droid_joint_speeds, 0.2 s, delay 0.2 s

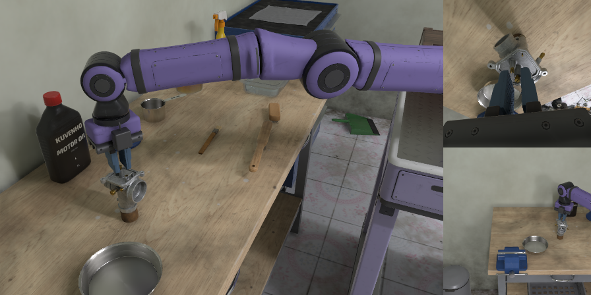R joints 55 76 -8 19 8 84 62, 723 -802 155, 1 0 -100, -87 49 -1, 14. Camera 1234 -332 622, -76 -35 -55, -42 91 -1

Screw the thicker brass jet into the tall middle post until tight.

[0.02, -0.08, 0.15, 0.18, -0.14, -0.13, -1.94, 0.85]
